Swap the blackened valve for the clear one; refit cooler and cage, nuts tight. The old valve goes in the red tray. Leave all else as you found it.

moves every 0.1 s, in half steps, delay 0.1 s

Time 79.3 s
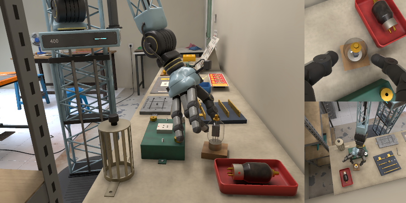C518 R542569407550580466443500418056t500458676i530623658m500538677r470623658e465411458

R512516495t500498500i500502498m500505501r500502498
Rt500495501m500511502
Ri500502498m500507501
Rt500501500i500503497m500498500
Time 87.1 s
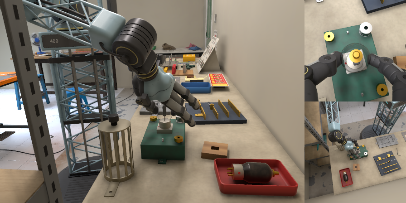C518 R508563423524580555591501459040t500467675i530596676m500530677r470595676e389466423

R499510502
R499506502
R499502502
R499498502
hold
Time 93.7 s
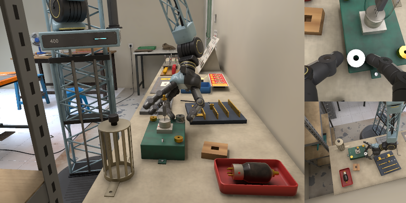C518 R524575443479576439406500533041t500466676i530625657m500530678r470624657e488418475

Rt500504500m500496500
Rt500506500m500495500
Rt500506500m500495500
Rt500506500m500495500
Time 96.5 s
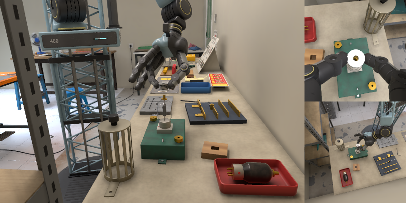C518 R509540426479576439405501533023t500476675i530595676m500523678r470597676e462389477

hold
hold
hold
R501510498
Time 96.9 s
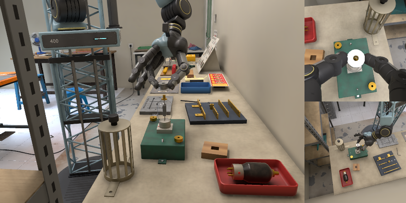C518 R509540426479576438406501533023t500476675i530595676m500523678r470597676e462389477

R501522498
R501524498
R500520500
R500516500
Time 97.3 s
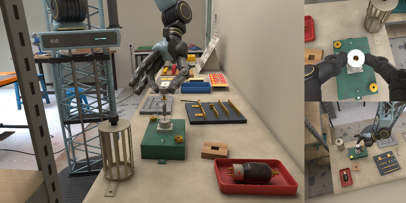C518 R509544425479576438406501533023t500476675i530595676m500523678r470597676e465392475

R500518500
R500514500
R499508502
hold
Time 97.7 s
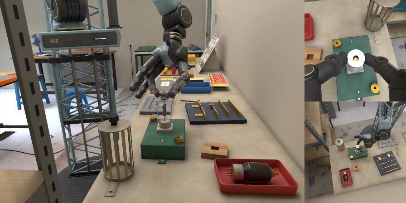C518 R509547425479576438406501533023t500476675i530595676m500523678r470597676e466394474

R498502499
hold
hold
Rt500512496m500479492
Rt500504499m500493498
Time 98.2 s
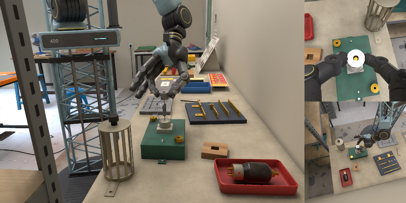C518 R509547425479576438405501533023t500476675i530595676m500523678r470597676e466394474

Rt500499500m500500501
Rm500501500
Rt500499500
Rm500500499
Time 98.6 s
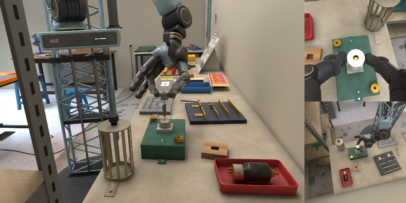C518 R509547425479576438405501533027t500475676i530595676m500525679r470597676e466394474

Rt500497500m500502500
R499496502t500498500i500502499m500501500r500502499
R501480504t500495500i500505497m500504500r500505497
R496462505500498500500t500492500i500516491m500507500r500516491
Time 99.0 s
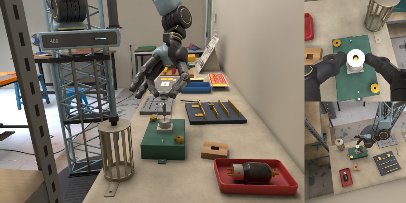C518 R509547426479576438405501533030t500472676i530596676m500526678r470598675e465393475

R471452485497488501500i500520488r500519488
R444454457495480503500i500519488r500518487
R420470435493474502500i500515490r500512490
R411484425491470501500i500509493r500508493
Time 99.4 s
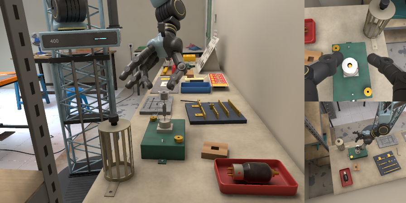C518 R502538420485574435403500523044t500465676i530616663m500533678r470617663e455384477

R411496425491468501500t500499500i500506495r500505496
R414502428491470501500
R417512431492472499500r500502499
R423518433492474499500
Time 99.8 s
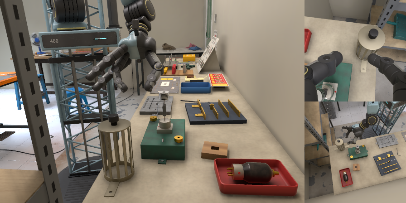C518 R484537405499570428400500501045t500465676i530624657m500533678r470624657e442382471

R441526449494480500500
R465532472496488499500
R488526490
R499512497498498499500r500502498
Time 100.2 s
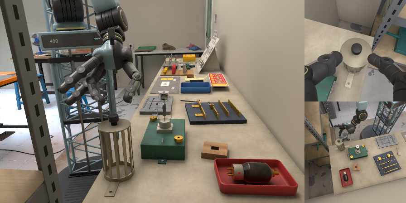C518 R474543396508567426401500489045t500464676i530624657m500533678r470623658e435387463

hold
hold
R499516483t500501500m500499500r500502498
R500532466499498497500t500503499m500495499
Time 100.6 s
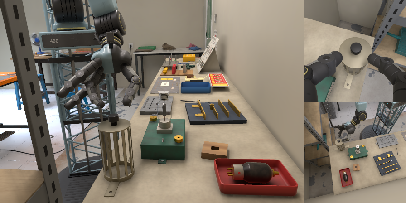C518 R474543395509567426401500488045t500464676i530624657m500533678r470623659e435388461

R501538456t500512497i500496504m500482495r500499501
R501532463t500503500i500501500m500498500r500502498
R502518480t500505499i500499501m500494499r500502498
Rt500498501i500502498m500507502r500503497
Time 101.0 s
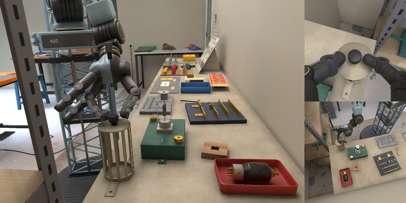C518 R474551387510566426401500487030t500471675i530624658m500524676r470622660e434395455

Rm500504501r500504496
Rt500499501m500501501r500503497
Rt500503501i500502498m500497501
hold
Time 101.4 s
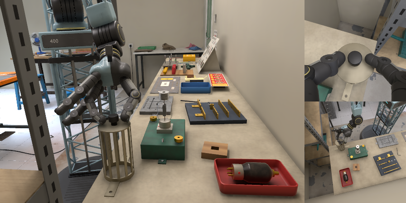C518 R474551387510566426401501487034t500470675i530623659m500527678r470621660e434395455

Rt500504500m500496500
Rt500505500m500495500
Rt500505500m500495500
Rt500505500m500495500
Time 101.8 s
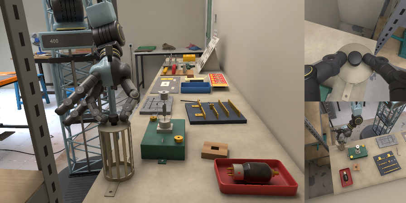C518 R474551387510566426401501487024t500474676i530622660m500522678r470621661e434395455

Rt500504499m500493498
Rt500514494i500499500m500477490r500501499
Rt500524489i500496503m500464481r500497502
Rt500527487i500493505m500460477r500494505
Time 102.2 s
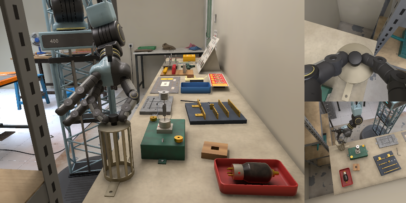C518 R474551387510566426401501487019t500477675i530617663m500520677r470618663e434395455

Rt500527488i500494504m500459478r500493505
Ri500496503r500495503
Rr500496503
Ri500501499r500493504
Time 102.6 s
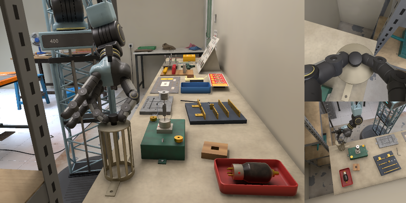C518 R474551387510566426401501487018t500478675i530608671m500520677r470610668e434395455

R500496500
R500476500r500496502
R501454503r500495502
R506428508r500495503
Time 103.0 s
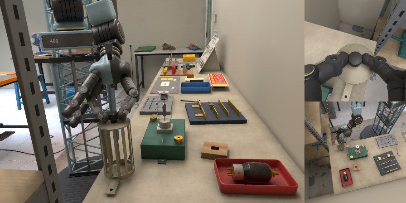C518 R474546387510566426401501487018t500478675i530603673m500520677r470604672e433391458

R509410511i500504497r500494503
R514392515r500495503
R517380520
R524376529
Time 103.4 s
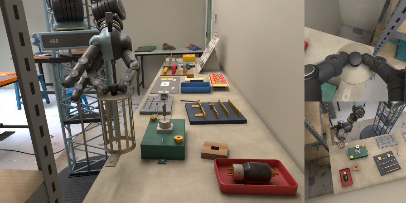C518 R477525390510566426401501487018t500478675i530602674m500520677r470597676e431375475

R532380538
R549398556
R565420573500502500500
R578452590
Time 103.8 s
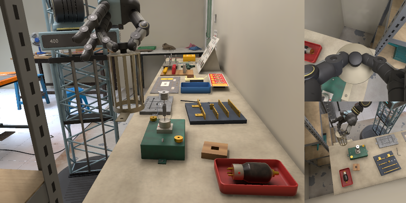C518 R487504401510566426401501487018t500478675i530601674m500520677r470597676e431362497

R585478596499502502500
R586502599
R583520594
R558560567
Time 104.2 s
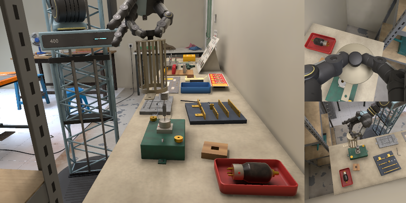C518 R504502421509566425401500489018t500478675i530601674m500520677r470597676e439362504

R529600534
R508616509
R502604501
R499578502
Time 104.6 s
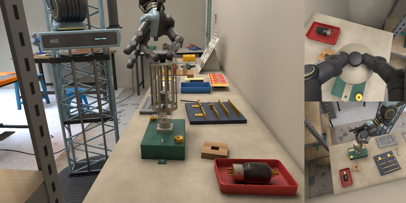C518 R508524426509566425401500489018t500478675i530601674m500520677r470597676e453374491

R497558501
R497532501
R497512501
hold
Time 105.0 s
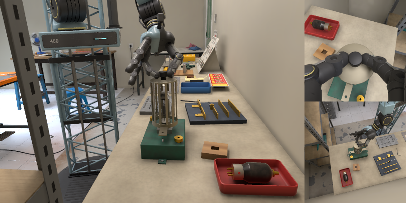C518 R508532426509566425401500488018t500478675i530601674m500520677r470597676e457380485

hold
R501504496502504501500
R503510497501506503500
R503514497
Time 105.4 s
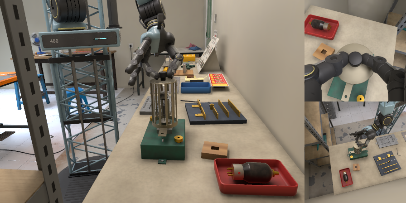C518 R508533426507567426400500491018t500478675i530601674m500520677r470597676e459381485

R503512499
R500508500
R499506502
R500506500
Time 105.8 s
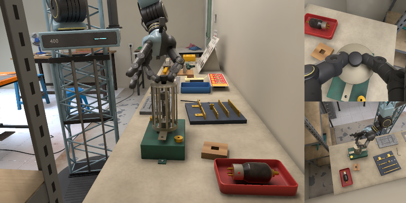C518 R509535425506566426400499491018t500478675i530601674m500520677r470597676e460382484

hold
R498500499
R497498501
R499500504
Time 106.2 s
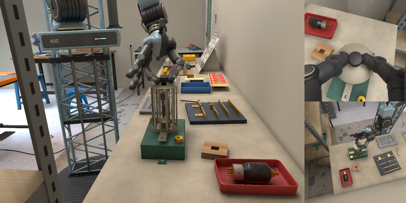C518 R509536425506566426400499491018t500478675i530601674m500520677r470597676e460383483

hold
R499502502
R500504500
hold
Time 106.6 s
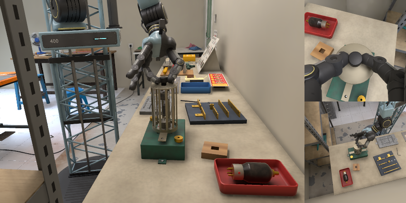C518 R509537425506567426400499491018t500478675i530601674m500520677r470597676e461383483

hold
R498498499
hold
hold
hold
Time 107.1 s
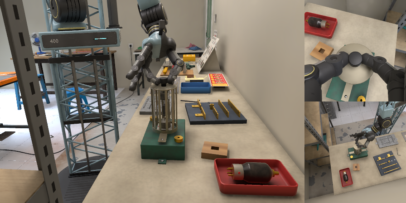C518 R509537425506566426400499491018t500478675i530601674m500520677r470597676e461383483

R500502500
R500506500
R500506500
R500504500t500520492i500505497m500468485r500501499
R499502502t500507498i500502499m500488496r500500499
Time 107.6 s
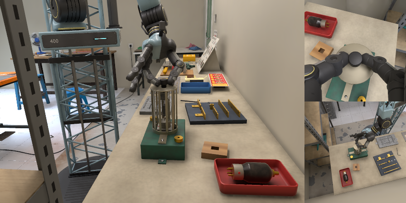C518 R509538425506567426400499491018t500478675i530601674m500520677r470597676e461384482

Rt500499500i500501500m500500501r500500501
Ri500499500m500501500r500500501
hold
Rt500500499m500500499r500499500
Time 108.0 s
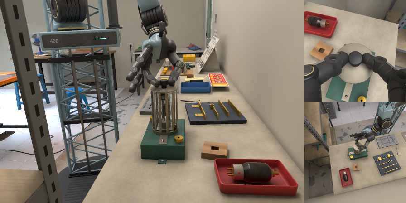C518 R509538425506566426400499491023t500476675i530601674m500522678r470597676e462385482

Rt500497499i500505497m500503499r500505497
Rt500492500i500511493m500508499r500510494
Rt500488501i500515490m500510500r500514492
Rt500492501i500515489m500507501r500514491
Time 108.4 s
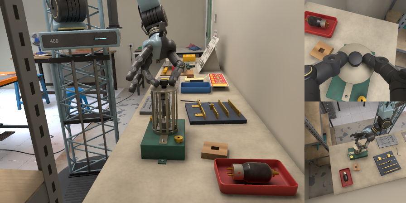C518 R509538425506566426400499491032t500472675i530608670m500527677r470603673e462385482

R499496497502498501500t500497501i500513490r500512491
R500484494508498502500i500509493
R504472487515498499500i500505495r500507494
R507472477526496485500i500502498r500507495
